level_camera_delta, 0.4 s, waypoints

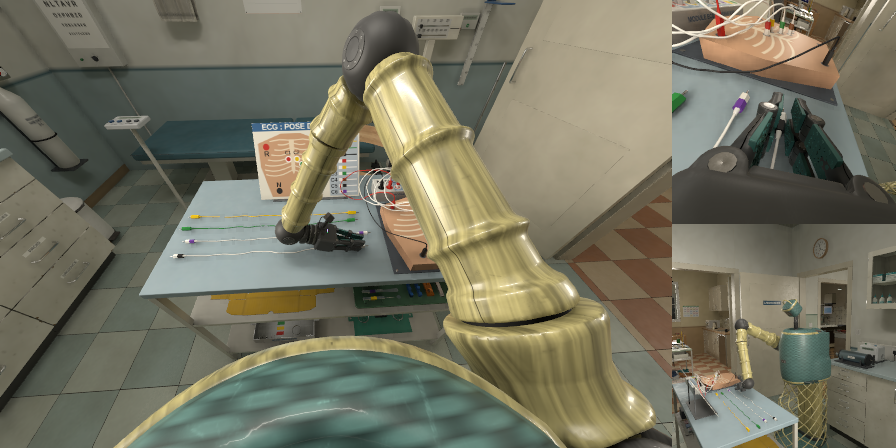R 71 600 474, 92 37 10, 10 0 -99, 14. Base. Head -8 47. Camera 1454, 0 73 68, 100 0 0

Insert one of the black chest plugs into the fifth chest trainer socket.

R470420500500500500494 B500500500 E499500
